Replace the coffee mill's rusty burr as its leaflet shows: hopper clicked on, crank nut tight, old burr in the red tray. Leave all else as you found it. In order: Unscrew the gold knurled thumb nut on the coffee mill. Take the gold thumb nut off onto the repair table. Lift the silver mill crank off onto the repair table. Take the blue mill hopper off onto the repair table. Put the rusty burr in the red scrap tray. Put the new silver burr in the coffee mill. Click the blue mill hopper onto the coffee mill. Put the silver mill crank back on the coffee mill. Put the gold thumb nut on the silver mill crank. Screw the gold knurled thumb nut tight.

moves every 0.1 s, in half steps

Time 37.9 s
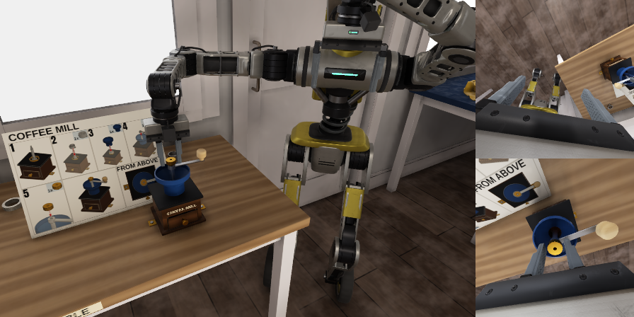C530 R455613435500600500595500530035e457561507 L557553413500600500403500525110e622529419

hold
hold
R500500500500452500465
R500498500500408500500
R500498500500390500500
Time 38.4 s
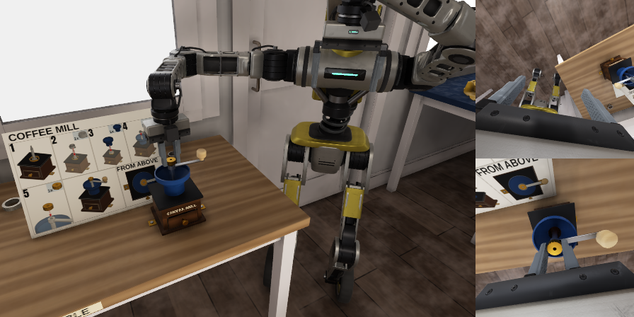C530 R455613435500600500587500549027e457561508 L557553413500600500403500525110e622529419

R500498500500388500500
R500498500500388500500
R500498500500388500500
R500498500500388500500
R500498500500388500500e502494499
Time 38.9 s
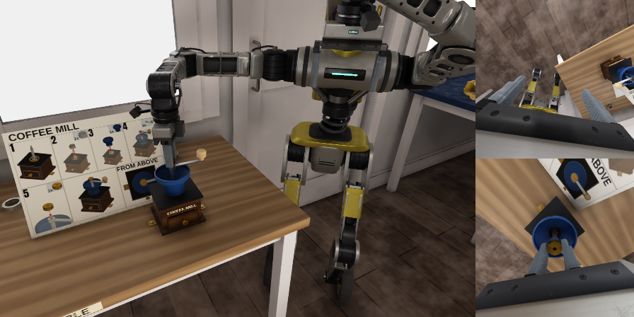C530 R455613435500600500493500600026e457562508 L557553413500600500403500525110e622529419

R500498500500388500500 Le497508499
R500498500500388500500
R500498500500388500500e502496499
R500498500500388500500
R500498500500388500500
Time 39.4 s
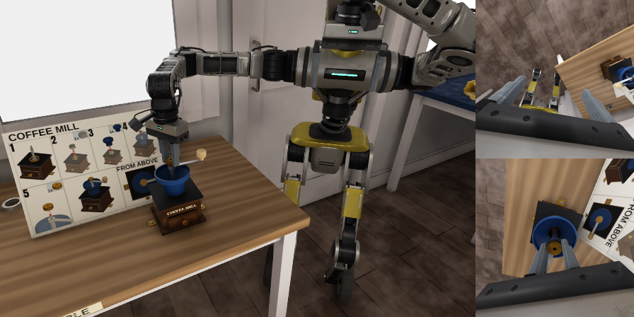C530 R455613435500600500411500546026e457561507 L557553413500600500403500525110e622530419

R500498500500388500500
R500498500500388500500
R500498500500388500500
R500496500500388500500
R500496500500386500500
